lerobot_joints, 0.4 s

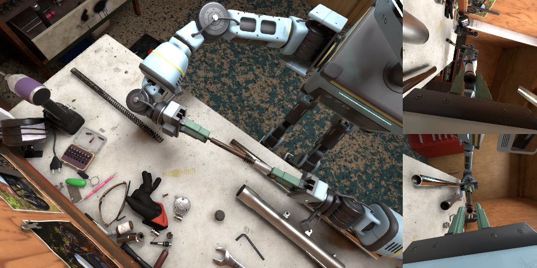R joints 143 54 -136 65 21 97 155, 539 -323 160, -17 99 -2, -10 0 99, 25. L joints 106 29 -81 108 -54 4 43, 503 -108 152, 17 -98 5, -1 5 100, 25. Torso joints 358. Camera 742 -214 779, -31 -18 -94, -61 79 5
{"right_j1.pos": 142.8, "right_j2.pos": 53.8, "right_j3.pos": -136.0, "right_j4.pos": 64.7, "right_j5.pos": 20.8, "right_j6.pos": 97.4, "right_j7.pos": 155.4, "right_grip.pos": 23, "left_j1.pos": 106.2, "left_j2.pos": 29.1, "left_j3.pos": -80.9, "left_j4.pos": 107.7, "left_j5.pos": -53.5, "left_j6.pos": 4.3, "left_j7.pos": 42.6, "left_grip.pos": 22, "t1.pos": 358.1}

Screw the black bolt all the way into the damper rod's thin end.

{"right_j1.pos": 140.1, "right_j2.pos": 55.1, "right_j3.pos": -130.2, "right_j4.pos": 64.3, "right_j5.pos": 17.4, "right_j6.pos": 97.1, "right_j7.pos": 137.0, "right_grip.pos": 23, "left_j1.pos": 105.7, "left_j2.pos": 29.1, "left_j3.pos": -80.4, "left_j4.pos": 107.7, "left_j5.pos": -53.6, "left_j6.pos": 4.2, "left_j7.pos": 42.3, "left_grip.pos": 0, "t1.pos": 358.1}
